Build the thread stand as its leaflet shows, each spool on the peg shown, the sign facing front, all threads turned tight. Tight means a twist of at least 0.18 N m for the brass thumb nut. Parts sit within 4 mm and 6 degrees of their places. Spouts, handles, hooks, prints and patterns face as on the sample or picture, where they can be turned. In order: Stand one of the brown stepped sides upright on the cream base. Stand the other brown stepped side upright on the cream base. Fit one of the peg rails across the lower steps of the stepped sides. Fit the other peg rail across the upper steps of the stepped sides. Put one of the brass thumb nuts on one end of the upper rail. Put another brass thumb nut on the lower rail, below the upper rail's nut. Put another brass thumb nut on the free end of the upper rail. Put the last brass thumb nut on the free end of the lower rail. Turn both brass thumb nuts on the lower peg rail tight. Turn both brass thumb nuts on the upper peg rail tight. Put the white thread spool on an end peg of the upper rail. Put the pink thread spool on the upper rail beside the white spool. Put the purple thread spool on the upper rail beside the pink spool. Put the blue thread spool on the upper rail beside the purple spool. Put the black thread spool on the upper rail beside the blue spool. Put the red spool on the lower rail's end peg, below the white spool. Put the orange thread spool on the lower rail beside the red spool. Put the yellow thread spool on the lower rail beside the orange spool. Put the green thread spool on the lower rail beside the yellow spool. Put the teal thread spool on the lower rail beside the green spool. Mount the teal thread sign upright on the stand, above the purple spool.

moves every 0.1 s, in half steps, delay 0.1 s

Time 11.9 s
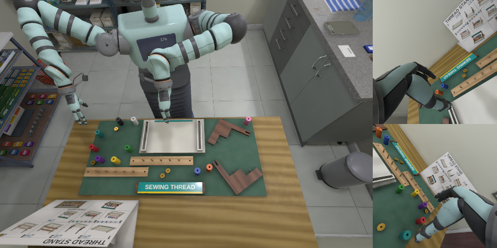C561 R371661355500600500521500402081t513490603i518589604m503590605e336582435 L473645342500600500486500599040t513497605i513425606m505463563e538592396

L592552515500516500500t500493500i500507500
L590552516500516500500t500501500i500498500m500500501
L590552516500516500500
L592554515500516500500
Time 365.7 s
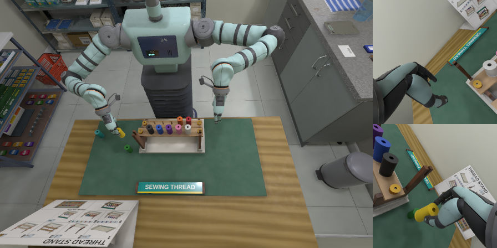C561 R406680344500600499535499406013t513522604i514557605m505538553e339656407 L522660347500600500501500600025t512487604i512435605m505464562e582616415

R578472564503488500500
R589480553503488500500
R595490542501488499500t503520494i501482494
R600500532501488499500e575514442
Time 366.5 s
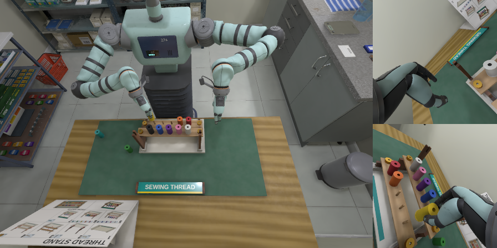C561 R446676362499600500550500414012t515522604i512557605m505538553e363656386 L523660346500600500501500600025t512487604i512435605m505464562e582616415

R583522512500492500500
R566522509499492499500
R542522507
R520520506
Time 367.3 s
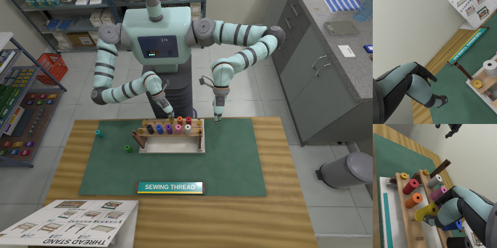C561 R468685365500600500556500417012t514522604i512557605m505538553e383662382 L523660346500600500501500600025t512487604i512435605m505464562e582616415

hold
hold
hold
R494498503
hold
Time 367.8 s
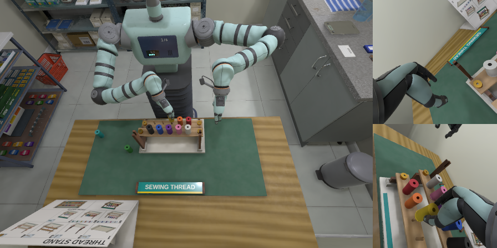C561 R468685365500600500556500417012t514522604i512557605m505538553e383662382 L523660346500600500501500600025t512487604i512435605m505464562e582616415

hold
hold
Rt499519494
R496500501
R494502503
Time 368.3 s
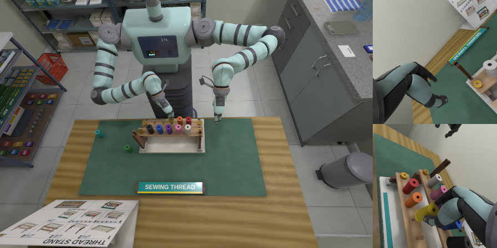C561 R467685365500600500556500417012t514522604i512557605m505538553e382662383 L523660346500600500501500600025t512487604i512435605m505464562e582616415

R494504503
R497506503
R499508501
R499508501
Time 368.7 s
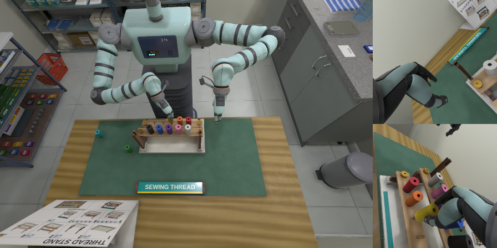C561 R467686365500600500556500417012t513522604i512557605m505538553e381663383 L523660346500600500501500600025t512487604i512435605m505464562e582616415

R497508503
R497508503
R499506501
R500506503
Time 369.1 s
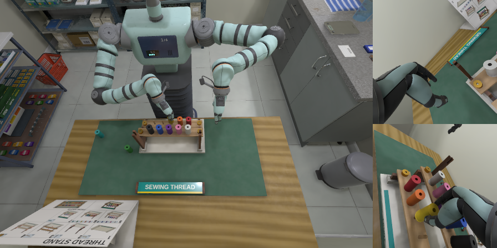C561 R467689365500600500556500417012t513522604i512557605m505538553e381665384 L523660346500600500501500600025t512487604i512435605m505464562e582616415

R498508504
R497508503
R497508503
R497508503
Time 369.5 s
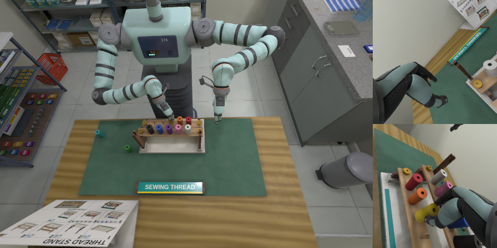C561 R467691365500600500556500417012t513522604i512557605m505538553e381666385 L523660346500600500501500600025t512487604i512435605m505464562e582616415

R499506501
R499506501
R499508501
R497508503
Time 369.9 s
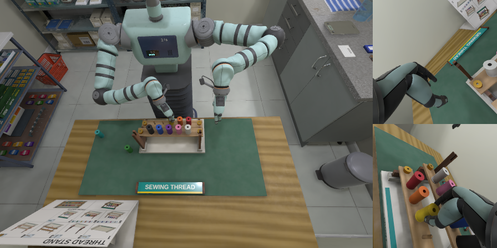C561 R467693365500600500556500417012t513522604i512557605m505538553e381667386 L523660346500600500501500600025t512487604i512435605m505464562e582616415

R497508503
R499506501
hold
hold
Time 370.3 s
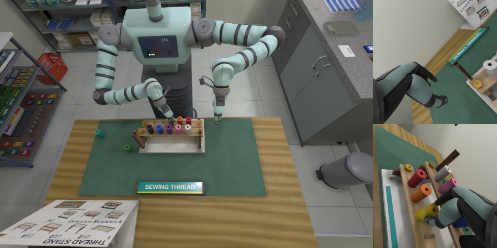C561 R467696365500600500556500417012t513522604i512557605m505538553e380669387 L523660346500600500501500600025t512487604i512435605m505464562e582616415

R497496503t500514496i502486496
Rt500505499i501495499
Rt500499500i500501500
R499494501t500499500i500501500
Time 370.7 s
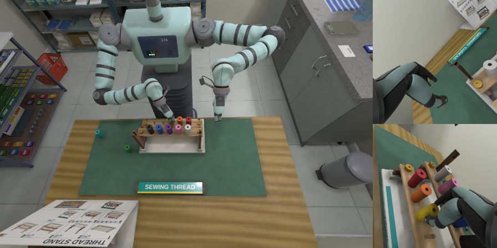C561 R467696365500600500556500417014t512522604i512558605m505538553e380668387 L523660346500600500501500600025t512487604i512435605m505464562e582616415

Rt500498500i500501500
Rt500498500i500502500
R497498503t500494500i500505500m500500502
Rt500493500i500507500m500499505
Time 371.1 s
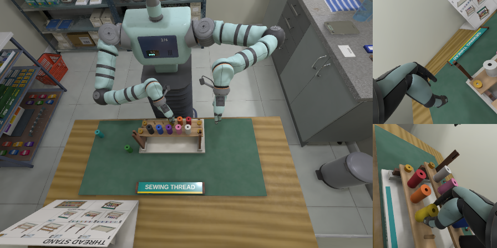C561 R467695365500600500556500417017t512519605i512560605m505538553e381668387 L523660346500600500501500600025t512487604i512435605m505464562e582616415

Ri500505500m500498506
R499492501t500499500i500501500m500499506
R497478503t501495500i501504500m500500505
R494460503t501494500i501506500
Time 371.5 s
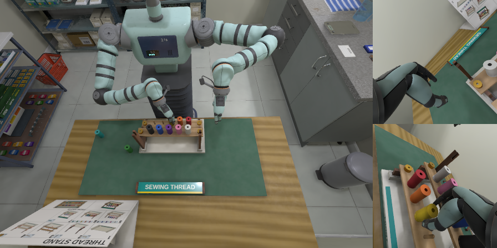C561 R467694365500600500556500417025t512514605i512565605m505536559e380668386 L523660346500600500501500600025t512487604i512435605m505464562e582616415

R486440503t500494500
R470428504500502500500m500500501
R442436506500506500500t500498500
R419454508500510500500
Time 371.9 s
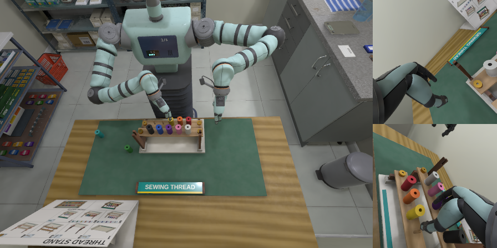C561 R462682365500600500555500417034t513508605i513571605m505536562e378661383 L523660346499600500501500600025t512487604i512435605m505464562e582616415

R405476508500512500500e420486526
R398496509500512500500e414500543
R398512506501512501500e410506556
R401520503501514501500e414506566
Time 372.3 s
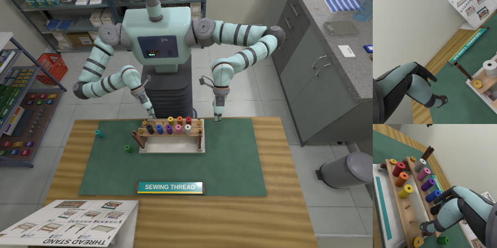C561 R441678366501600499548499412034t513507605i513571605m505536562e361657388 L522660346500600500501500600025t512487604i512435605m505464562e582616415

R402524496501514501500e418506573
R406528485501512501500
R413530467499514501500
R423530452499514501500
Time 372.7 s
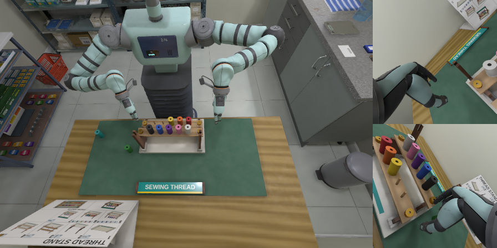C561 R420684364501600500539500408034t513507605i513571605m505536562e343659404 L522660347500600500501500600025t512487604i512435605m505464562e582616416

R444530432500512500500
R464530419500510500500
R478530413499510501500
R486530413499510501500
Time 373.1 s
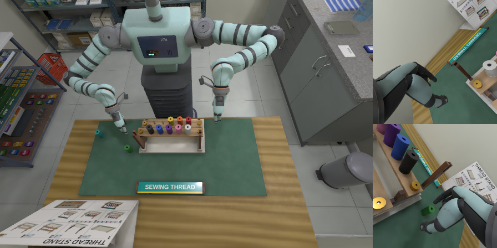C561 R409691348501600501531501405034t513507605i513571605m505536562e339660410 L522660346500600500501500600025t512487604i512435605m505464562e582616415

R493534426499508501500
R494534445
R497532467497502500500
R502526487
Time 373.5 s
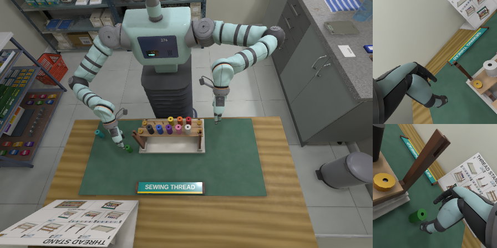C561 R407699333500600501526501404034t513507605i513571605m505536562e345664405 L522660346500600500501500600025t512487604i512435605m505464562e582616415

R501512499
hold
R501498501
hold
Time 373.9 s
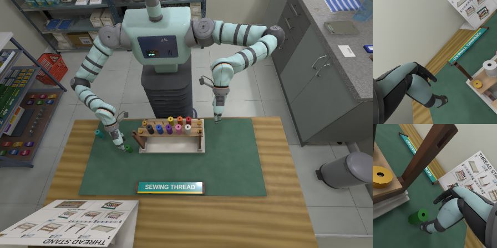C561 R407702332500600500526500403034t513507605i513571605m505536562e347666405 L522660347500600500501500600025t512487604i512435605m505464562e582616416

R501502501t500503500i500497500
R500518503t500509500i500492500
R500534503500502500500t500512500i500488500
R500538500t500511500i500488500
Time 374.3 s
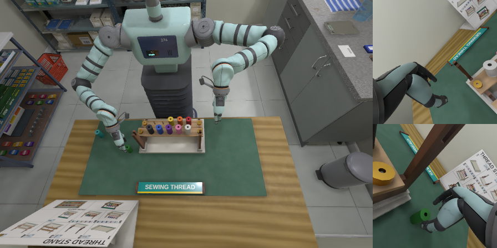C561 R407706331500600500526500403027t513512605i513567606m505536562e347667406 L522660346500600500501500600025t512487604i512435605m505464562e582616415

R500534500t500510500i500489500
R500522503t500503500i500494500
R500508503t500499500i500498500
R500502503t501506498i501492498m500500499
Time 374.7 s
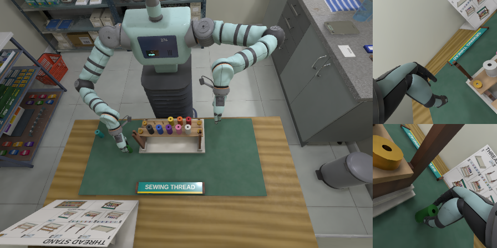C561 R407712331500600500525500403015t513519605i513557606m505536562e349670407 L522660346500600500501500600025t512487604i512435605m505464562e582616415

Rt501515496i502485495m500500497
Rt502520494i503482493
Ri502483494m500500497
Rt501520494i502482494m500500497
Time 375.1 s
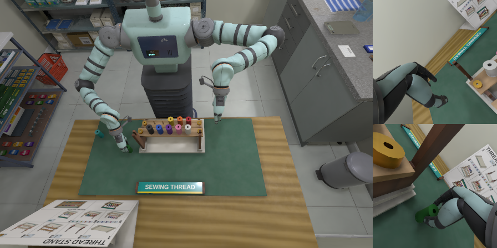C561 R407713331500600500525500403013t513520604i514555605m505536559e349671407 L522660346500600500501500600025t512487604i512435605m505464562e582616415

hold
Rm500500497
hold
R501498501
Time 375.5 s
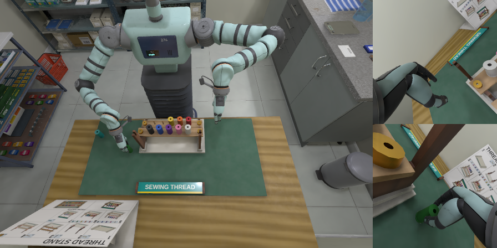C561 R407713331500600500525500403012t512521604i512556605m505536556e349671407 L522660346500600500501500600025t512487604i512435605m505464562e582616415

Rm500500498
hold
hold
R500478506
R501456513500498500500t502518495m500501499
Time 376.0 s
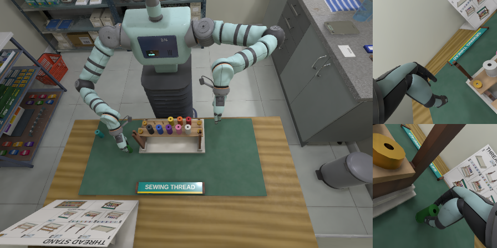C561 R407713331500600500525500403012t512521604i512556605m505536554e349671407 L522660346500600500501500600025t512487604i512435605m505464562e582616415

R506442530500496500500
R514434550500492500500
R520436570500490500500
R524442583500488500500
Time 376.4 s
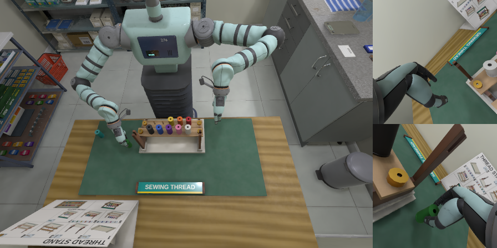C561 R409701337500600500528500404013t512521604i512556605m505537553e345666407 L522660346500600500501500600025t512487604i512435605m505464562e582616416

R529448588503488500500
R535452589503486500500
R546456583501486499500
R561460575501484499500
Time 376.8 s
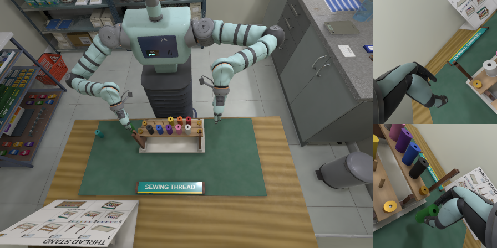C561 R415690356500600499537499407013t512521604i512555605m505537553e341661409 L522660347500600500501500600025t512487604i512435605m505464562e582616415

R579466554501484501500e549504445
R594474532501484501500
R600482509501484499500
R601488495501486499500
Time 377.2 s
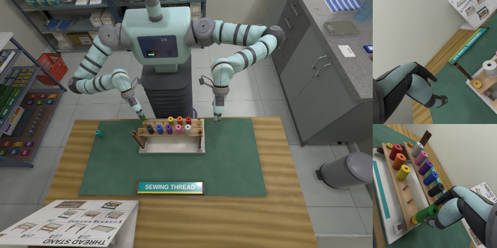C561 R432683367499600499548500412013t512521604i512555605m505537553e350661398 L522660347500600500501500600025t512487604i512435605m505464562e582616415

R588494491500488500500
R572502492499490499500
R548508495500494497500
R524510499500496497500
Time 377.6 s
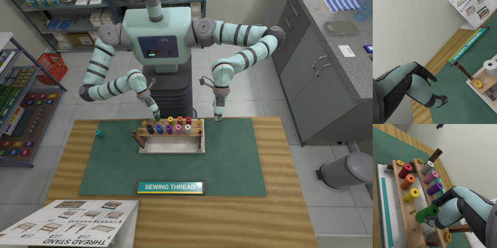C561 R452683365499600500556500417013t512521604i512555605m505537553e368662387 L523660346500600500501500600025t512487604i512435605m505464562e582616415

R508506500
hold
hold
hold
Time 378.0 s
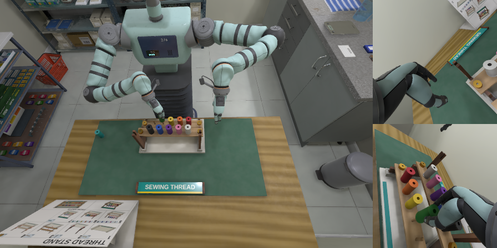C561 R456685365500600500557500418013t512521604i512555605m505537553e371663387 L523660346500600500501500600025t512487604i512435605m505464562e582616415

R498500504
R497504506
R496506504
R497506503
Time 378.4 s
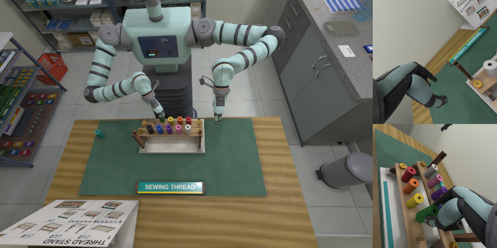C561 R456686365500600500557500418013t512521604i512555605m505537553e371664387 L523660346500600500501500600025t512487604i512435605m505464562e582616415

R497506503
R499506501
R499508501e503512506
R499508501e501514507
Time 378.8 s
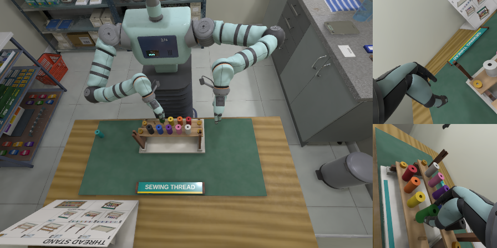C561 R455688365500600500557500418013t512521604i512555605m505537553e370665388 L523660346500600500501500600025t512487604i512435605m505464562e582616415

R497506503
R497506503
R497508503
R499508501
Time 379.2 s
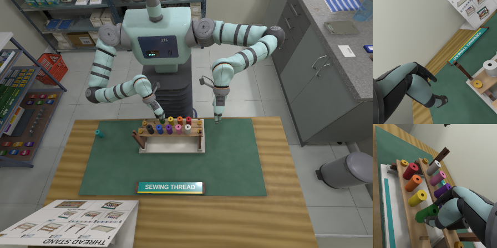C561 R455690365500600500557500418013t512521604i512555605m505537553e370668389 L523660346500600500501500600025t512487604i512435605m505464562e582616415

R499508501
R499508501
R500508503
R498508504
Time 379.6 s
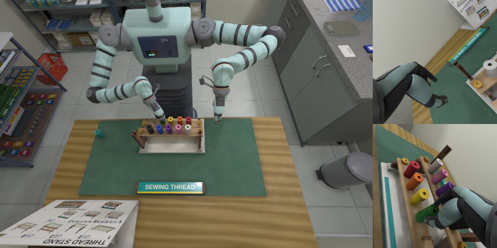C561 R455692365500600500557500418013t512521604i512555605m505537553e370669390 L523660346500600500501500600025t512487604i512435605m505464562e582616415

R497508503
R497508503
R499508501
R499506501
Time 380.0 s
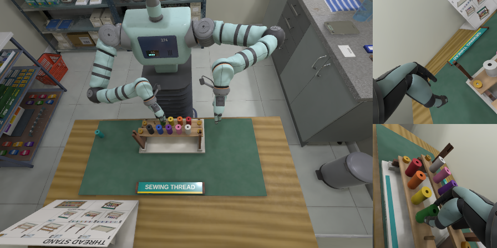C561 R455695365500600500557500418013t512521604i512555605m505537553e370670392 L523660346500600500501500600025t512487604i512435605m505464562e582616415

R499504501
hold
hold
R497498503500502500500t502514497i503486496
Rt501505499i501495499
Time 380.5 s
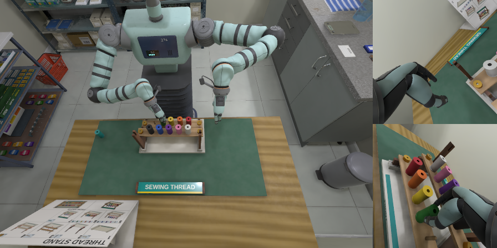C561 R455696365500600500557500418013t512521604i512555605m505537553e370671392 L523660347500600500501500600025t512487604i512435605m505464562e582616415

R499496501t500499500i500501500
Rt500499500i499501500
R499496501500498500500t500498500i500502500
Rt500498500i500502500
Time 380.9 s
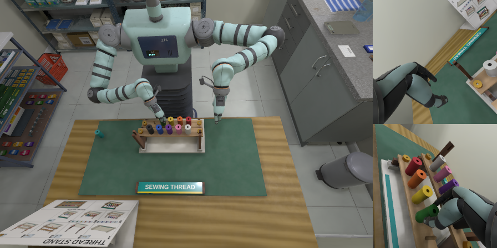C561 R455696365500600500556500417016t512519604i513557605m505537553e370671392 L523660346500600500501500600025t512487604i512435605m505464562e582616415

Rt500495500i500506500m500500501
Rt500494500i500507500m500499505
Rt500496500m500498506
R498494504t501500500i500501500m500499506
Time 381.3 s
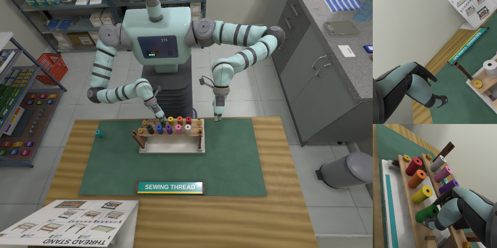C561 R455696365500600500557500418022t512515604i513562606m505537554e370671392 L523660346500600500501500600025t512487604i512435605m505464562e582616415

R497480503t500496500i500505500m500500505
R496462501t500493500i500507500
R486442503500502500500
R472430502500504500500
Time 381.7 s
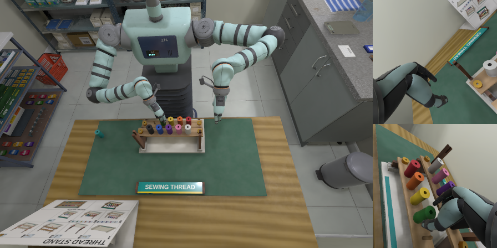C561 R455692365500600500557500418028t512511605i513568606m505536561e370669390 L523660346500600500501500600025t512487604i512435605m505464562e582616415

R445438500500506500500
R421452498500508500500
R404476498500510500500m500500501e421480539
R398498498501510501500e418496559
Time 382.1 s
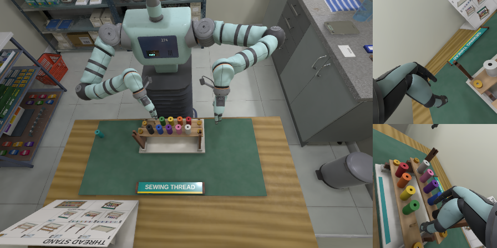C561 R444679365501600500553499415034t512507604i513571605m505536562e360659390 L523660346499600500501500600025t512487604i512435605m505464562e582616415

R398512498501510501500
R401518498500510500500
R402520496499510501500
R403520494500510503500
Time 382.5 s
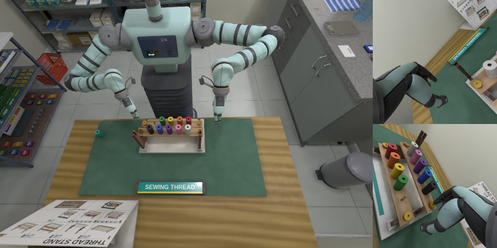C561 R422681364501600500547500412035t512506604i513571605m505536563e342658405 L522660347500600500501500600025t512487604i512435605m505464562e582616416

R403522494501510501500e447488584
R404520492500512500500e456488581
R403520491499512501500
R404522489499510501500
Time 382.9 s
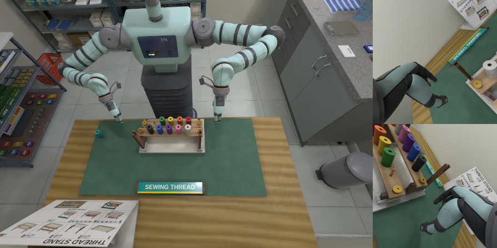C561 R400686362501600500540500408035t512506604i513571605m505536563e330655424 L522660346500600500501500600025t512487604i512435605m505464562e582616415

R405522488500510500500
R404524486500510500500
R405526488500510503500e489492546
R411528488500510503500e494498537
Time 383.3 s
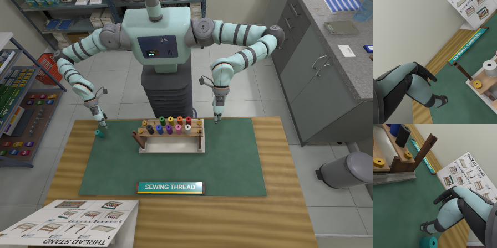C561 R379691359501600500533500405035t512506604i513571605m505536563e324649438 L522660346500600500501500600025t512487604i512435605m505464562e582616415

R422530488500510500500e497500525
R439530492500508500500e500508517
R463530496
R482526498499502501500
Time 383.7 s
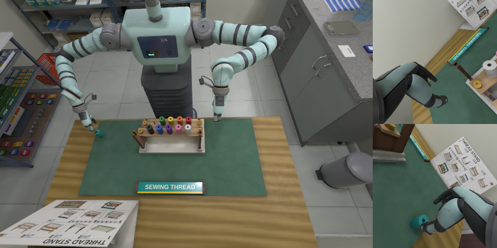C561 R361698356501600500526500403035t512506604i513571605m505536563e323649445 L522660346500600500501500600025t512487604i512435605m505464562e582616415

R494512500
R500502503
hold
hold
